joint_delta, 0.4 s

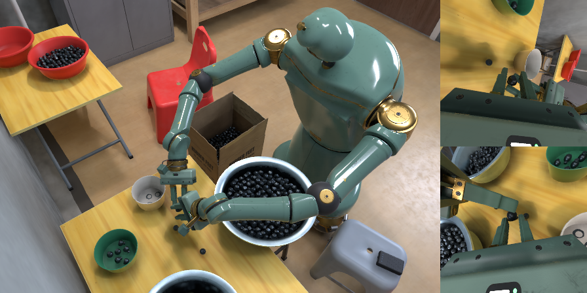R joints 96 28 -76 74 -110 48 -15, 774 -58 602, 40 61 -69, 69 -69 -21, 22. L joints 101 8 -73 49 -103 57 -164, 799 -34 620, 29 -65 -70, -7 -75 66, 26. Torso joints 15. Camera 1017 454 1580, -40 -50 -77, -79 61 2

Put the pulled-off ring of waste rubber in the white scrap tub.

R500501500500501500499492 L500501500501500500500474
